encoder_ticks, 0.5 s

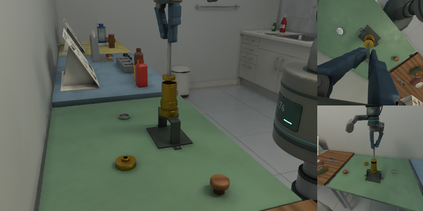R joints 5 21 105 0 54 -44, 542 -43 335, 0 0 -100, -62 78 0, 11. Torso joints 243. Base. Camera 639 797 443, -7 -93 -36, -100 7 0
2104,2290,3240,2050,2661,1552,11,243,0,0,2048

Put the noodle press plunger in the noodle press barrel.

2104,2297,3254,2050,2641,1552,0,243,0,0,2048
